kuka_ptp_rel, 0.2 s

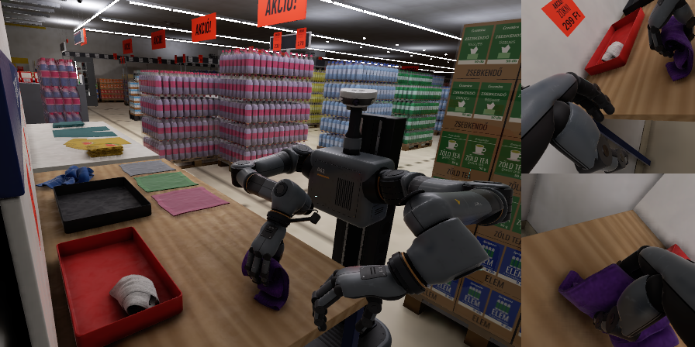R joints 82 24 -71 97 48 -80 74, 570 150 52, 1 0 -100, 96 28 1, 23, tips 17 28 123, 25 67 124, 6 69 124, -14 63 121. L joints 78 89 -68 76 137 -67 -53, 620 409 138, 10 -14 -98, -60 78 -17, 50, tips 17 -13 124, 27 -80 125, 6 -80 125, -16 -80 121. Torso joints 470. Base. Camera 1026 654 537, -61 -74 -29, -78 63 4

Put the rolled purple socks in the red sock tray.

R: PTP_REL {A1 0.77, A2 0.36, A3 1.06, A4 0.39, A5 0.37, A6 -1.00, A7 -0.01}
R: GRIP(22.6)
L: GRIP(50.2)
